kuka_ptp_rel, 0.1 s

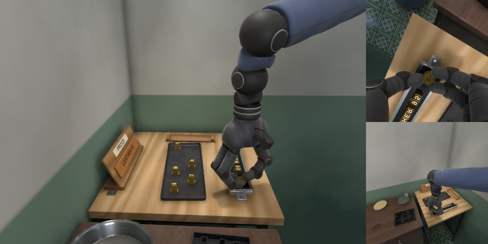R joints 116 34 -120 108 -70 16 103, 744 -188 26, 0 -1 -100, 54 84 -1, 10, tips 0 -17 157, 15 16 159, -15 15 159. Torso joints 567. Base. Camera 530 341 406, 56 -75 -36, -80 -60 -1

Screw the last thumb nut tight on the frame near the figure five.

GRIP(0.0)
